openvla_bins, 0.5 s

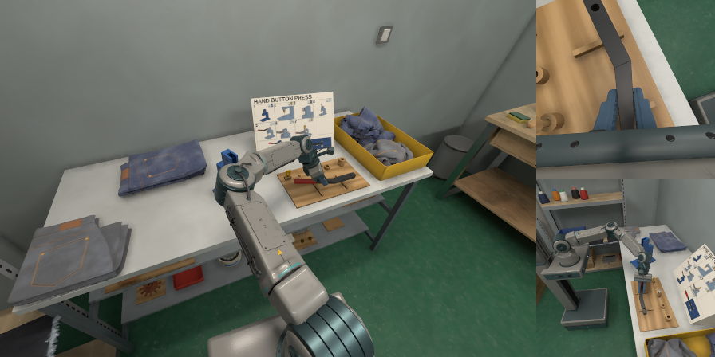R 239 10 982, 54 59 60, 4 69 -72, 18. Base. Head -18 43. Camera 745, 0 -73 -69

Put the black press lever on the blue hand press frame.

97 94 104 139 59 137 0 128 128 128 128 128
